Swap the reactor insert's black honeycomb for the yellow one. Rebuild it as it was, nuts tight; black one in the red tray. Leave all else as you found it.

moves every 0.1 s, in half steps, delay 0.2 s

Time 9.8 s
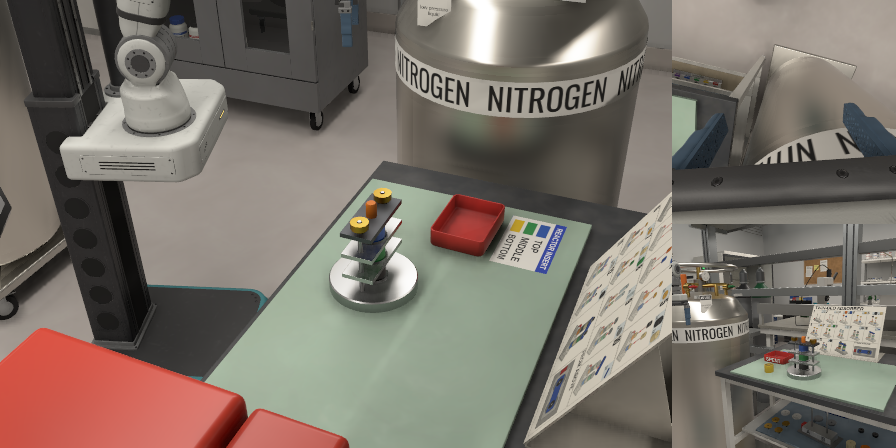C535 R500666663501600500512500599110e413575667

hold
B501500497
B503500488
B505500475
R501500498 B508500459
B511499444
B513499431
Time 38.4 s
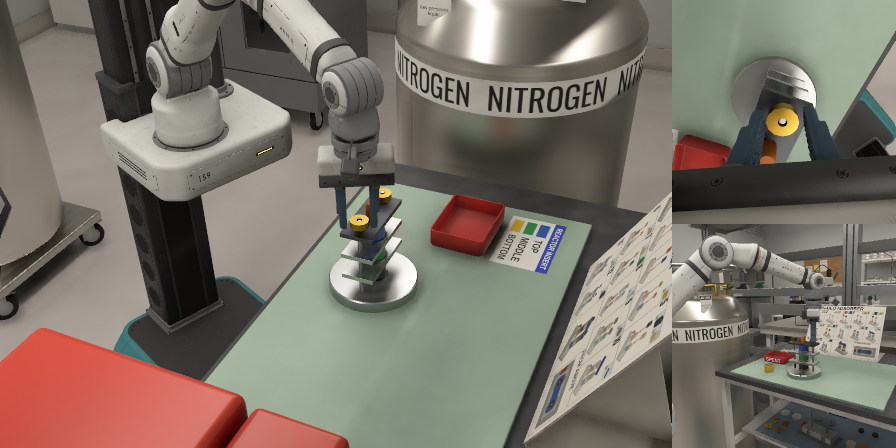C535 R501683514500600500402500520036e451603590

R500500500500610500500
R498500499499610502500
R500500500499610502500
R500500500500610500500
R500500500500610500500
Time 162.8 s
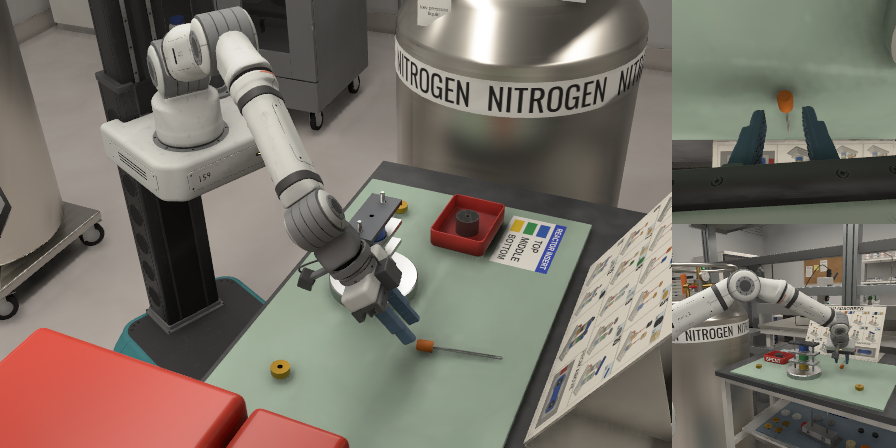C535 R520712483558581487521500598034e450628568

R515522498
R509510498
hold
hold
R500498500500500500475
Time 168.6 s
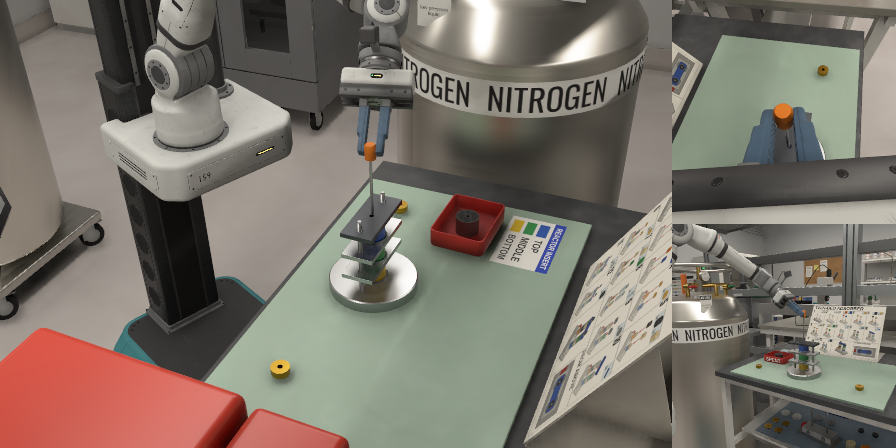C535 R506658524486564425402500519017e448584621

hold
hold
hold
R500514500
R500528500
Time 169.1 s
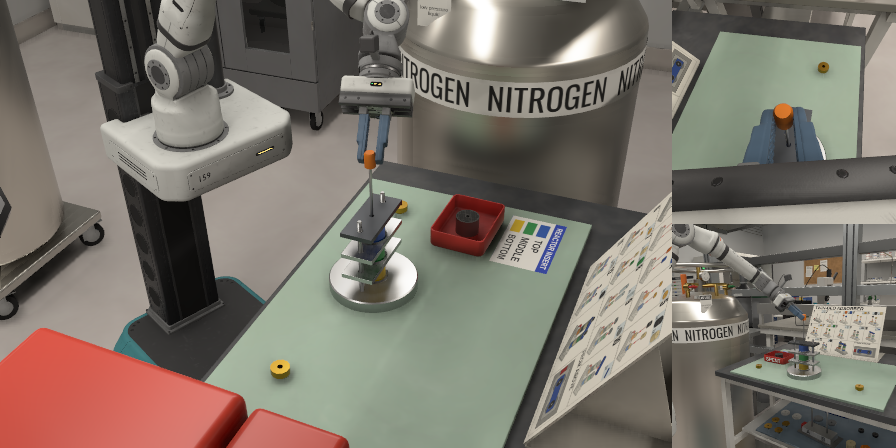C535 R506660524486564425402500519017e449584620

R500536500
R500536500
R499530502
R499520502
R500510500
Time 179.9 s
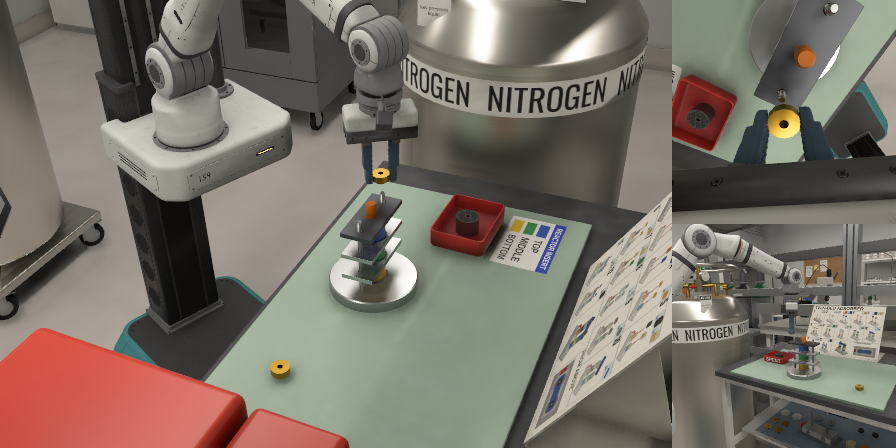C535 R510677537500600501401500488028e452593603

R502514494
R499514502498500499500
R499514502
R500510500
hold
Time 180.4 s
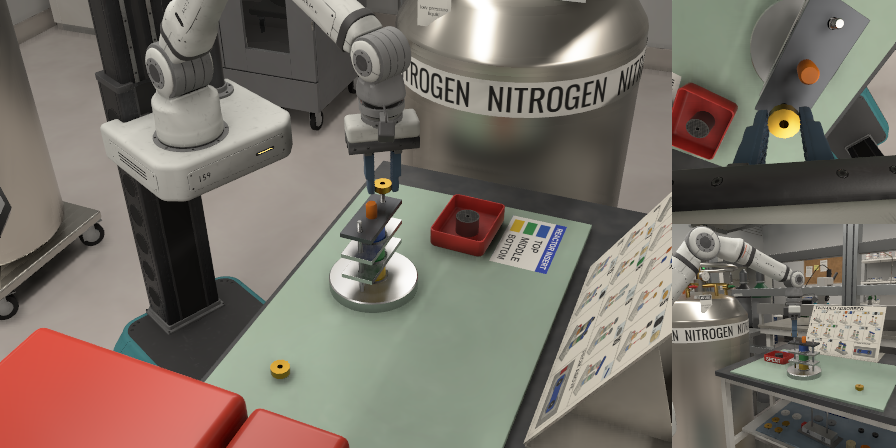C535 R511681535500600500401500488028e453595602

hold
hold
R500504500
R500508500
R500510500
R499510502500502500500
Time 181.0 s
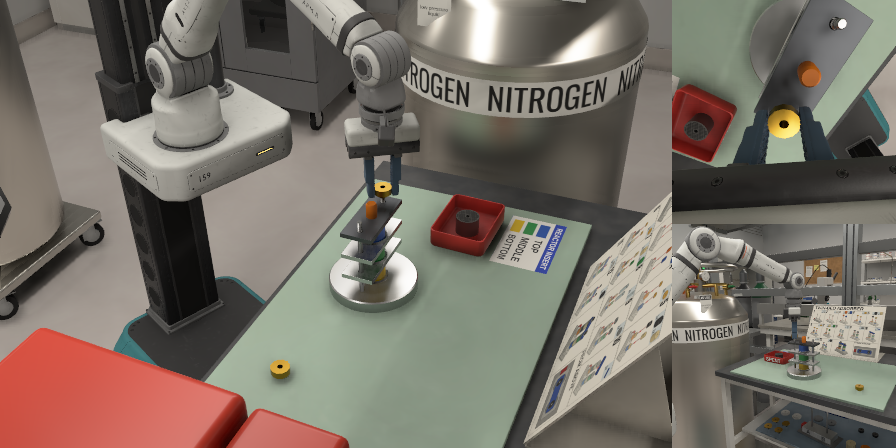C535 R511682535500600500401500488028e453595601

R499506502500516500500
R499502502500534500500
R499502502500566500500
R499502502499596502500
R500502500499610502500
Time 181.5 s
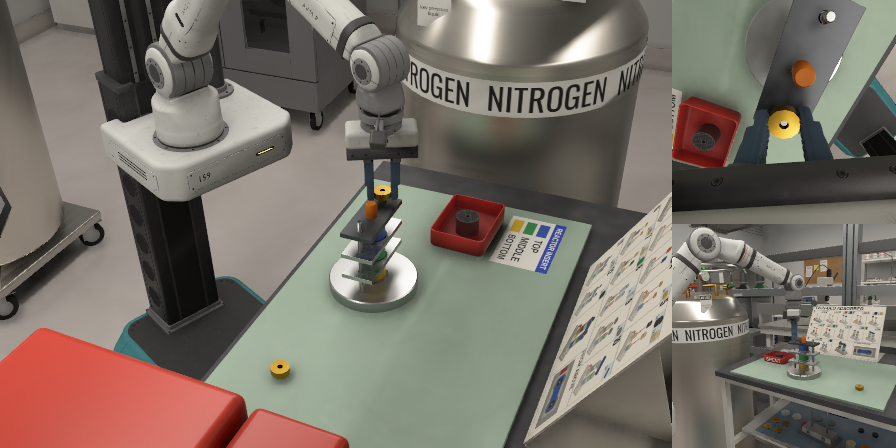C535 R511684535500600500401500515027e454596601

R500502500499612502500
R500502500499612502500
R500502500499612502500
R500502500501612502500
R500502500501610502500
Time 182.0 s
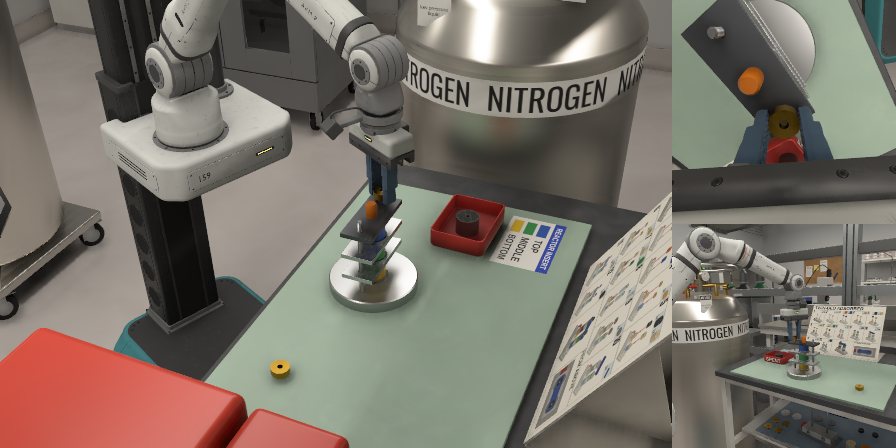C535 R511684535501600500462501593027e453595601

R500502500501610504500
R500502500501612502500
R500502500501612502500
R500502500499610502500
R500502500499610502500
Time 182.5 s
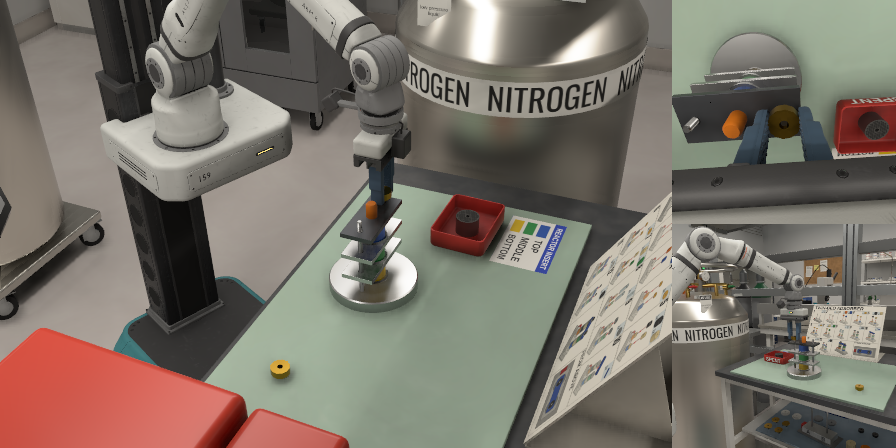C535 R511684535500600500552500585027e453595601

R500502500499612502500
R500502500499612502500
R500502500499610502500
R500502500499610502500
R500502500499612502500
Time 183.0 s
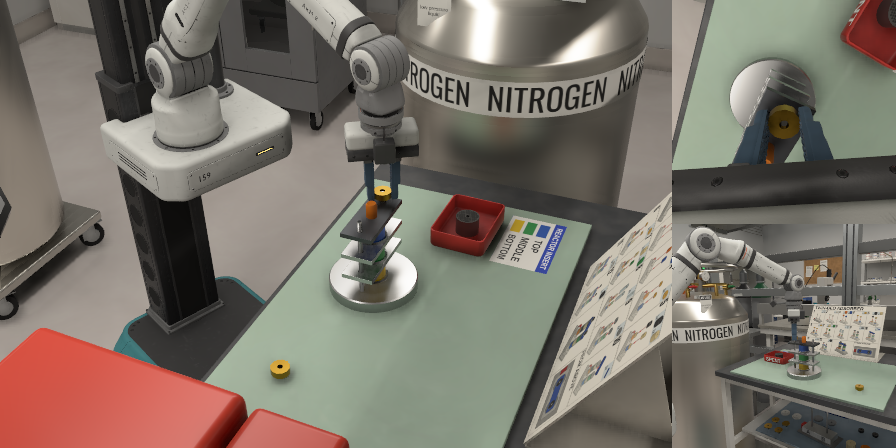C535 R511684535500600500600500498027e454596601

R500502500501612502500
R498502499501610502500
R498502499501610502500
R498502499501612502500
R498502499501612504500
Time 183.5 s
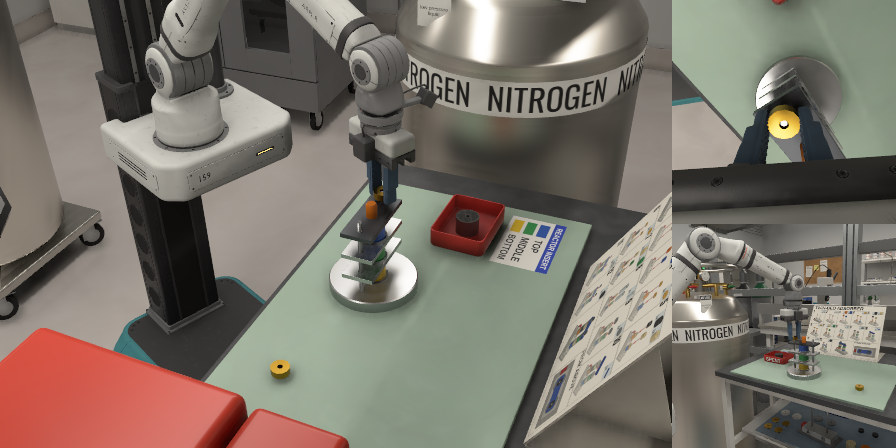C535 R511684535501600500550499413027e453595601

R498502499501610502500
R498502499501604502500
R498502501501592502500
R498502501501556502500
hold
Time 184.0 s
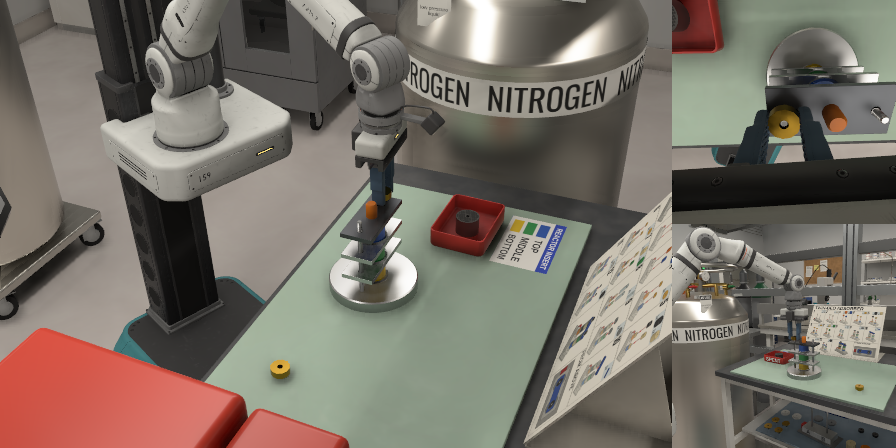C535 R511684535500600500453500411027e454596601

hold
hold
R499502502502472501510
R499502502502442501509
R498500499502416501500
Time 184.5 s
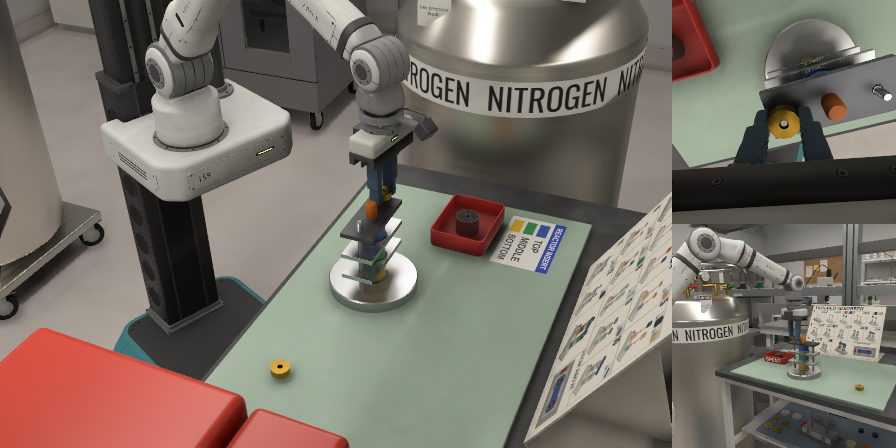C535 R511684535500600500441500419027e454596601

R500498500500398500500
R500498500500390500500
R499500502501388498500
R500500500502388499500
R500498500502390501500
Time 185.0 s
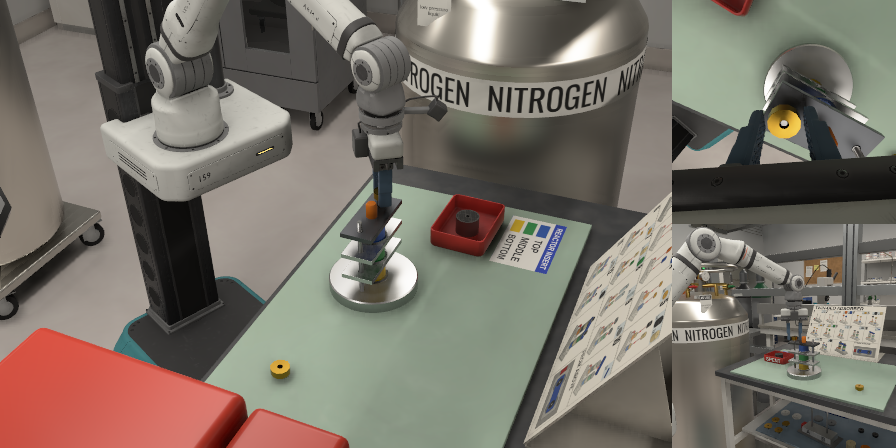C535 R511684535500600500524500403036e454596601

R500500500500390500500
R500500500501388498500
R500498500501388498500
R500498500501390498500
R499500502500390500500
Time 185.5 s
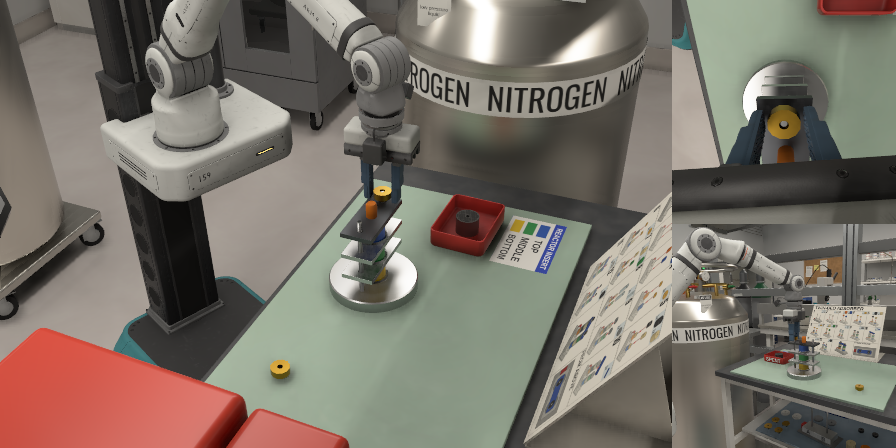C535 R511684535500600500596500472036e454596601

R498500499500388500500
R500500500502388501500
R500500500502390499500
R500500500501390498500
R500498500501388498500
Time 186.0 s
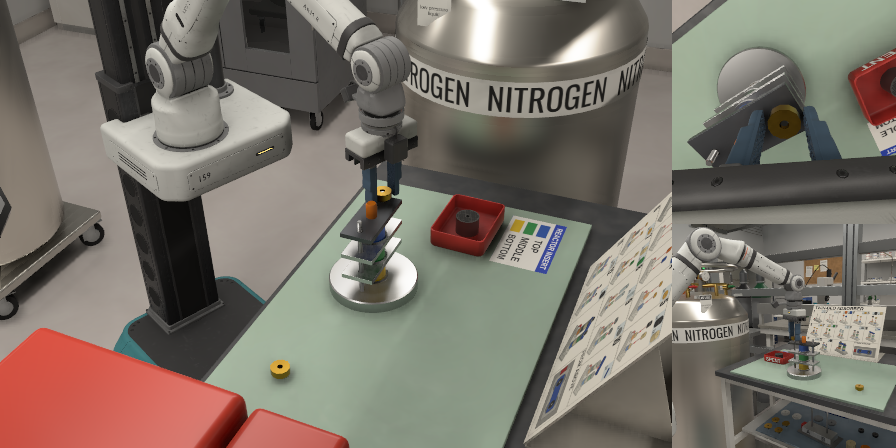C535 R511684535499600500572500569036e454596601

R500498500500388500500
R500500500500390500500
R499500502501390498500
R499500502501388498500
R498500499500388500500
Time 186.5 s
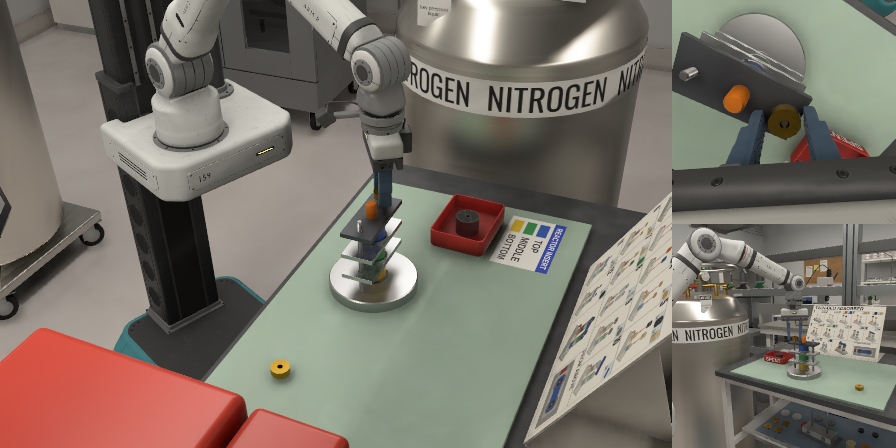C535 R511684535500600500467500595036e454596601

R500500500500388500500
R500498500501390498500
R500498500501392498500
R500498500500408500500
R500500500500432500480
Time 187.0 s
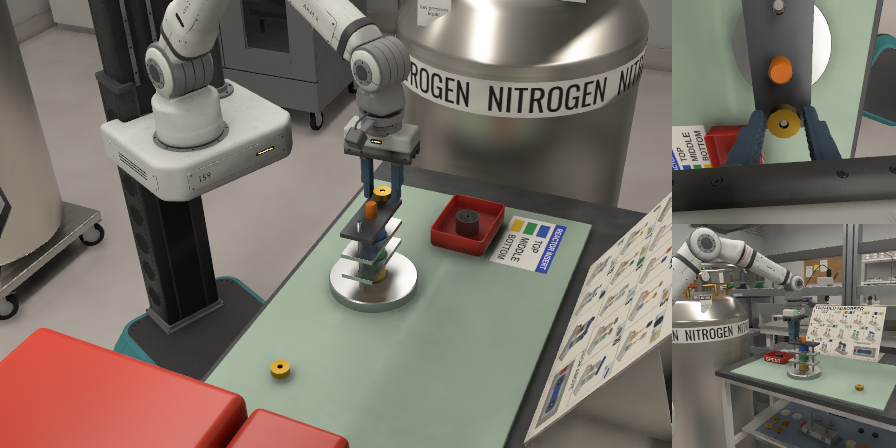C535 R511684535500600500405500530036e454596601

R500500500500474500500
R500500500500520500500
R500500500500566500500
R500500500500596500500
R500500500499608502500
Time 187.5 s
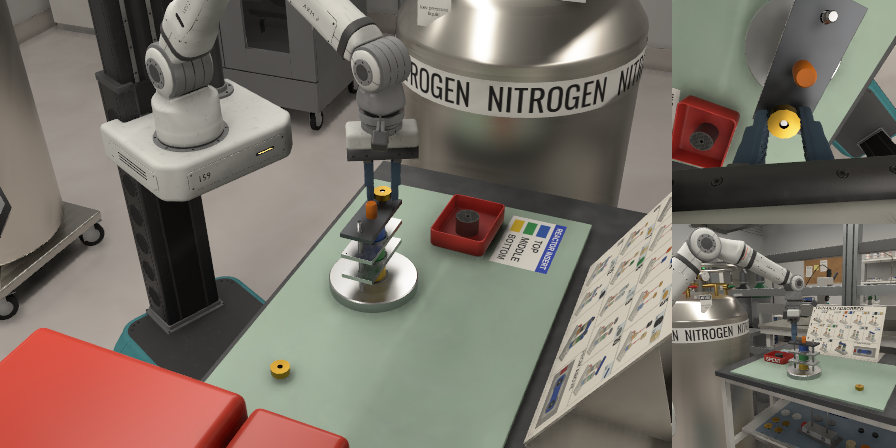C535 R511684535500600500400500505028e454596601

R500500500499612502500
R500500500499612502500
R500500500499612502500
R500500500499610502500
R500500500500610500500
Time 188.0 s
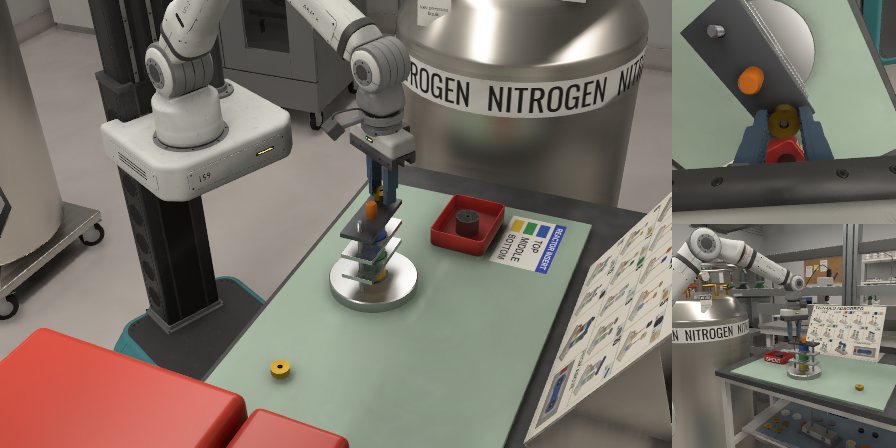C535 R511684535500600500461500592028e454596601

R500500500500612500500
R498500499499612502500
R498500499499612502500
R500500500499612502500
R499500502499610502500
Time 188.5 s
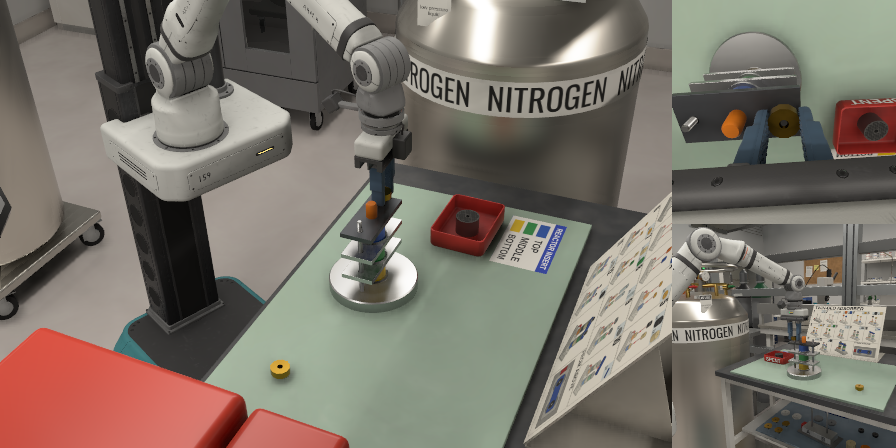C535 R511684535500600500551500586027e454596601

R499500502499610502500
R499500502499612504500
R499500502499612504500
R499500502499610502500
R499500502501610502500
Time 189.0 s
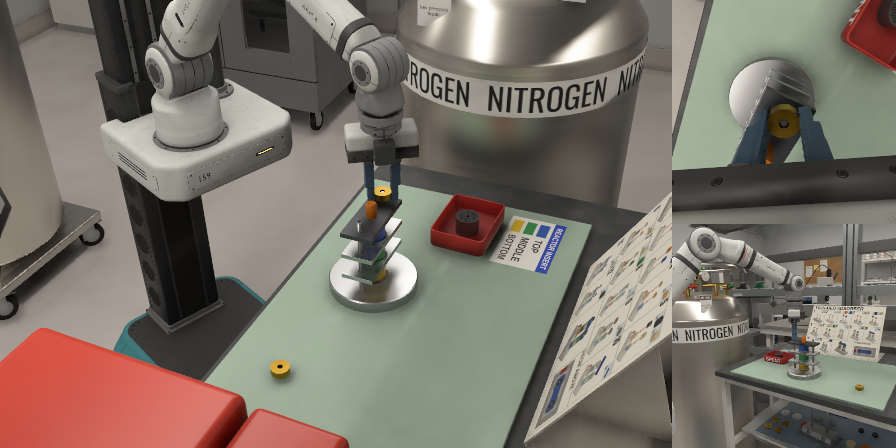C535 R511684535500600500599500489027e454596601

R499500502501612502500
R499500502501612502500
R499500502501612502500
R500500500501612502500
R500500500501612502500
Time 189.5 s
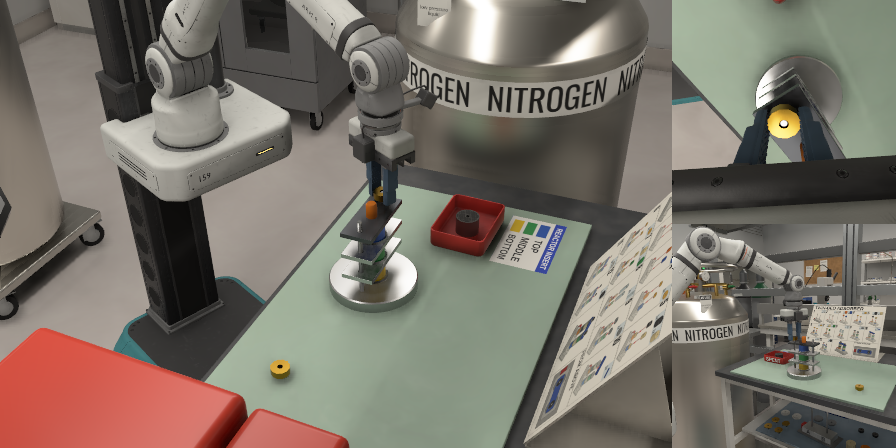C535 R511684535500600500540500408027e453596601

R500500500499610502500
R500500500499604502500
R500500500499592502500
R500500500499556502500
hold
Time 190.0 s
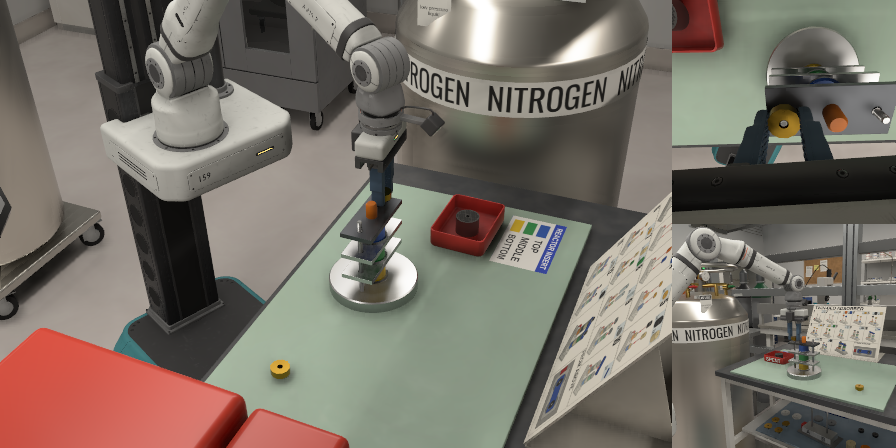C535 R511684535500600500447500415027e454596601

hold
hold
R500500500500474500510
R500500500500442500509
R500500500500416500500
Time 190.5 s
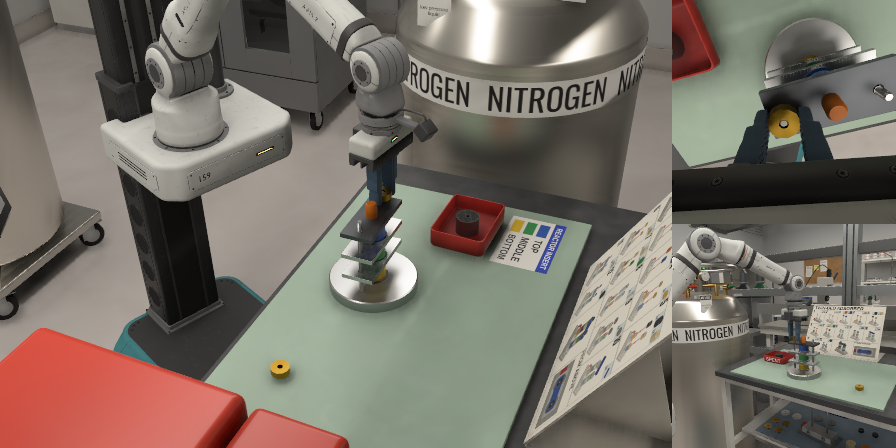C535 R511684535500600500446500416027e454596601

R500500500500398500500
R500500500500392500500
R500500500502390501500
R500500500502388499500
R500500500501388498500
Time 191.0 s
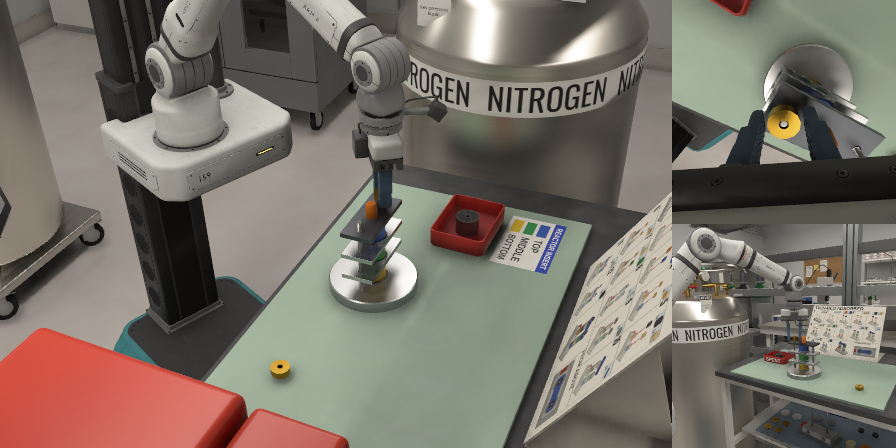C535 R511684535500600500524500403036e454596601

R498498501501390498500
R499498502500390500500
R500500500500388500500
R500500500502388499500
R500500500502388499500
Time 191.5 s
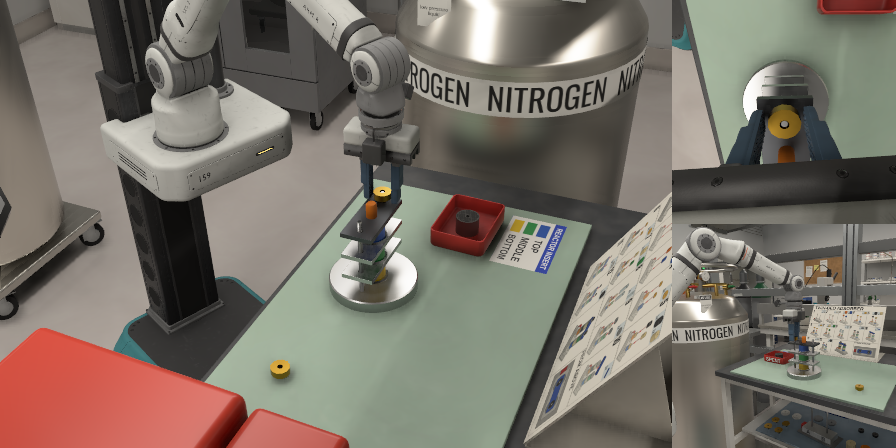C535 R511684535500600500598500482036e454596601

R500500500501390498500
R500498500500390500500
R500498500500388500500
R500500500501388498500
R499500502501390498500
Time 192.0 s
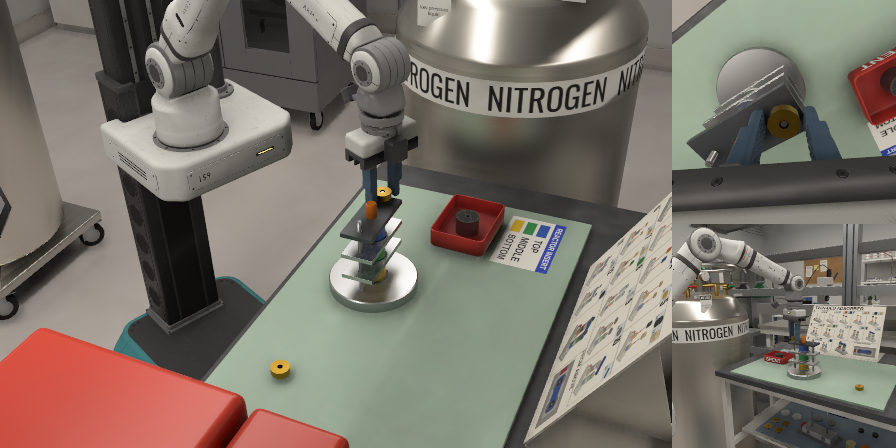C535 R511684535500600500565500576036e454596601

R498498499500390500500
R500498500500388500500
R500500500501388498500
R500500500501388498500
R500500500500390500500
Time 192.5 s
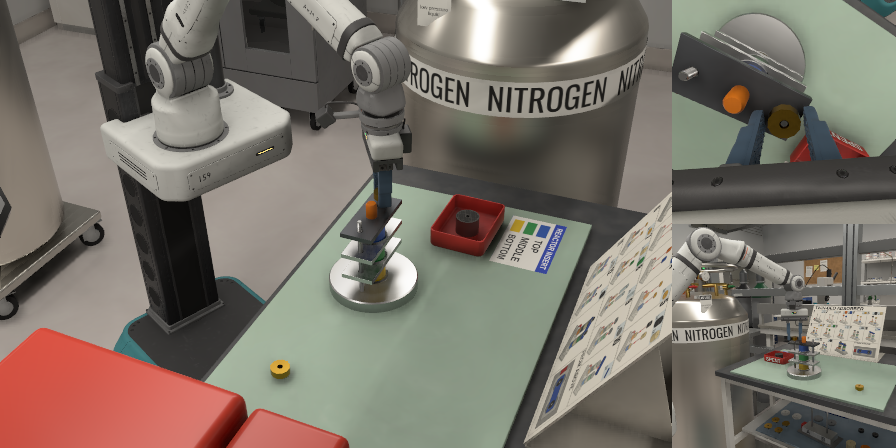C535 R511684535500600500467500594036e454596601

R500500500500390500500
R500500500501388498500
R498498501501392498500
R499498502500408500500
R500500500500432500480
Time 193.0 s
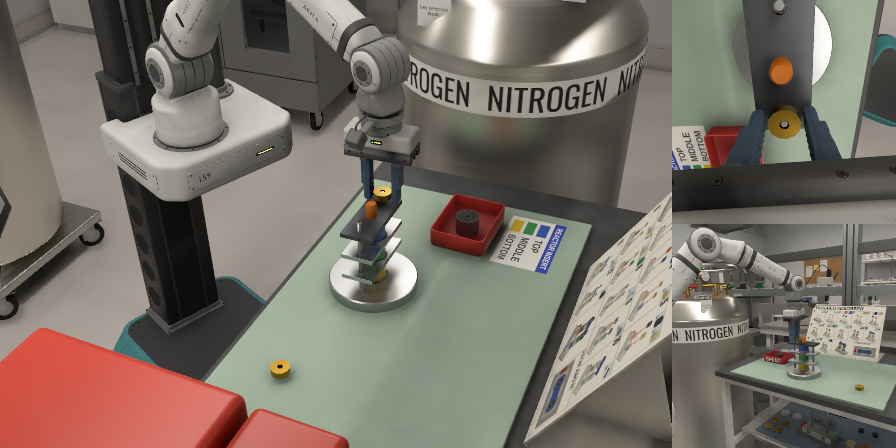C535 R511684535500600500402500520036e454596601

R500500500500474500500
R500500500500520500500
R500498500500566500500
R500498500500596500500
R500500500499608502500
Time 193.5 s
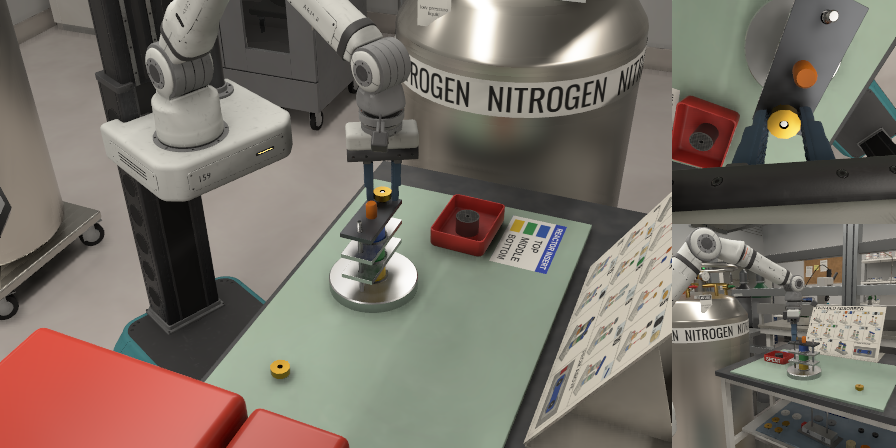C535 R511684535500600500401500514029e454596601

R500500500499612502500
R500500500499612502500
R500500500499612502500
R500500500499610502500
R500500500499610502500
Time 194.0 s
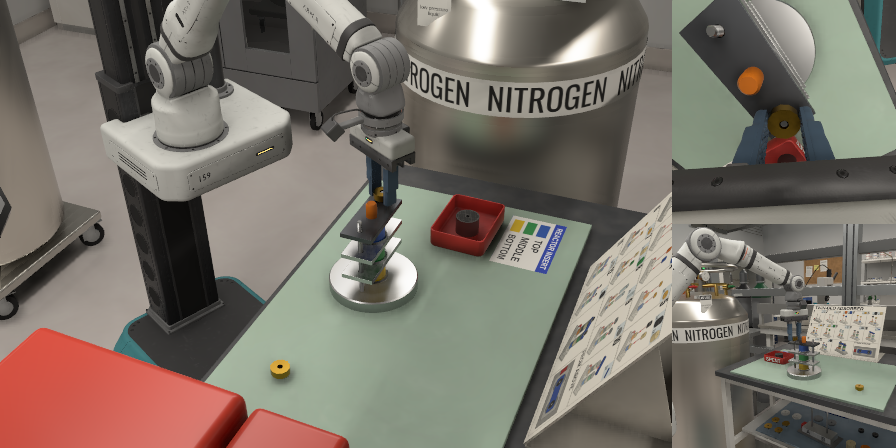C535 R511684535500600500452500588029e454596601

R500500500499612502500
R500500500499612502500
R500500500499612502500
R500500500499612502500
R500500500498610501500
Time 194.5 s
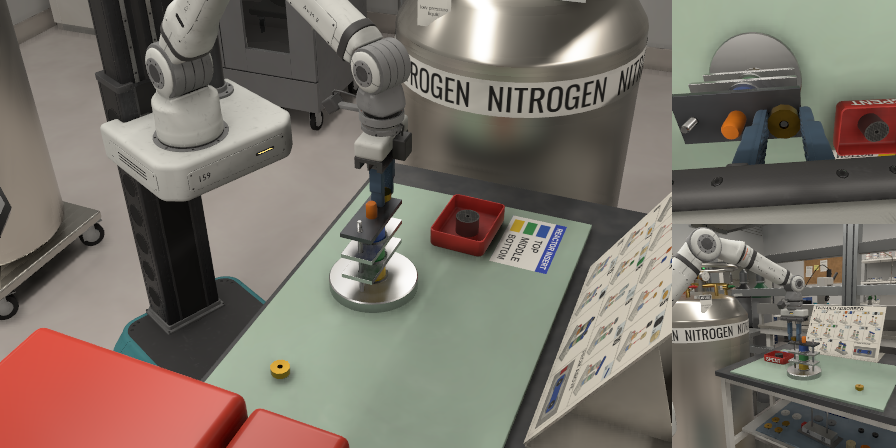C535 R511685535500600501560500580029e454596601

R500500500498610501500
R500500500499612502500
R500500500499612502500
R500500500499612502500
R500500500499612502500
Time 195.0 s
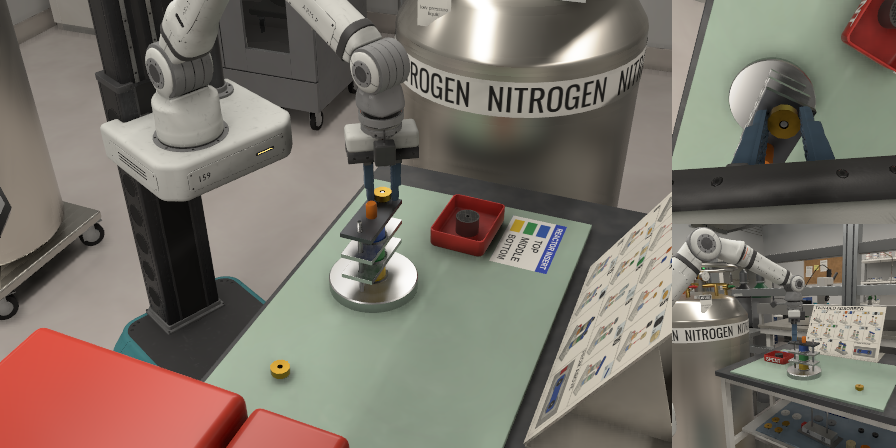C535 R511685535500600500600500499029e454596601

R500500500499610502500
R500500500499610502500
R500500500501612502500
R500500500501612502500
R500500500499612502500
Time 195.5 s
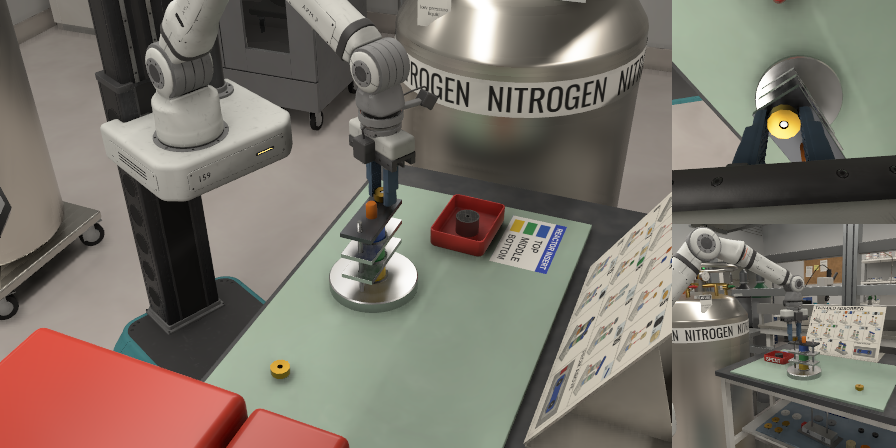C535 R511685535500600500550500413029e454596601

R500500500499610502500
R500500500499604502500
R500500500499592502500
R500500500500556500500
hold
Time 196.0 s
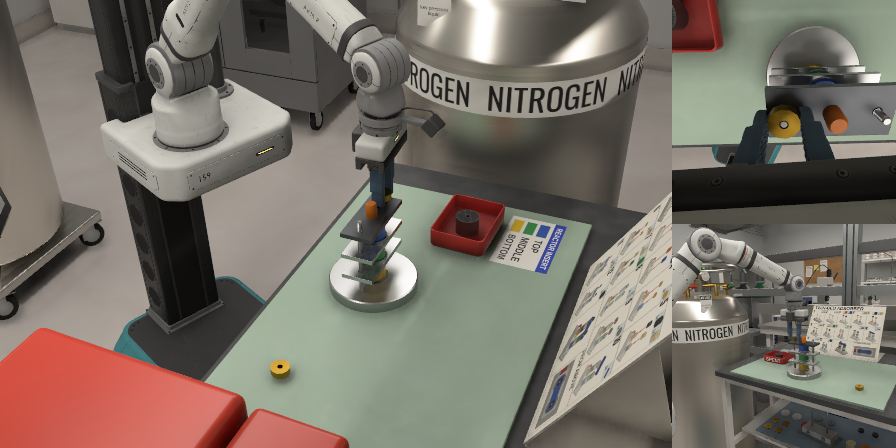C535 R511685535500600500454500411029e454596601

hold
hold
R500500500500474500510
R500500500500444500507
R500500500500416500500
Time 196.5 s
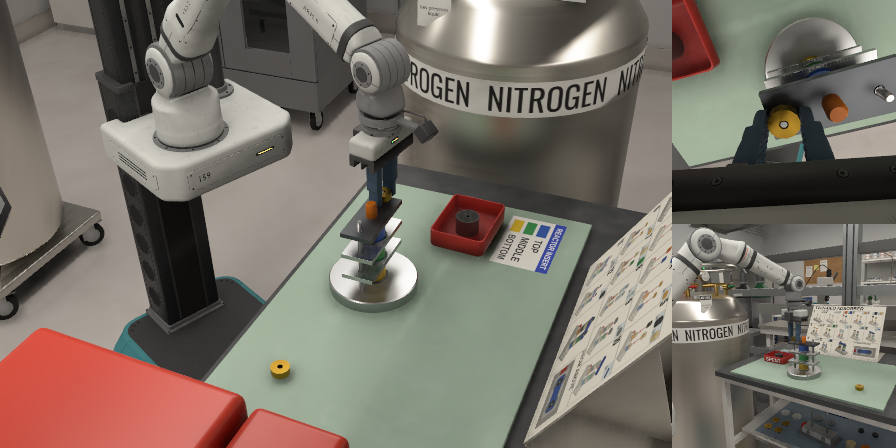C535 R511685535500600501446500416032e454596601

R499500502501398498500
R499500502501390498500
R498498499501388498500
R500498500501388498500
R500500500500390500500
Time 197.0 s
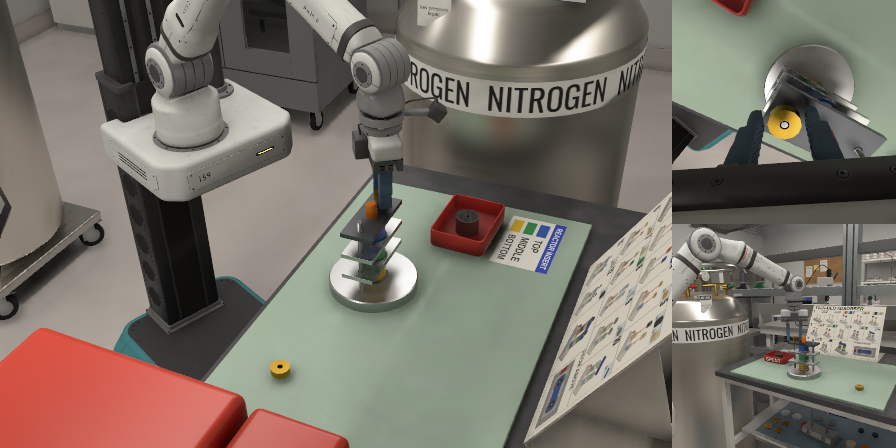C535 R511685535500600500535500406036e454596601

R500500500500390500500
R500500500502388499500
R500498500502388499500
R500498500500390500500
R500500500500390500500
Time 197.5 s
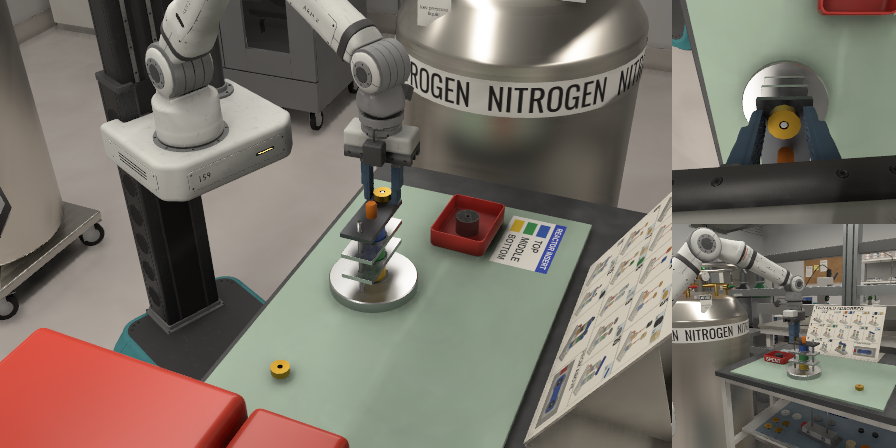C535 R511685535500600501598500483036e454596601

R500500500501388498500
R500500500501388498500
R499498502500390500500
R499498502500390500500
R500500500502388499500
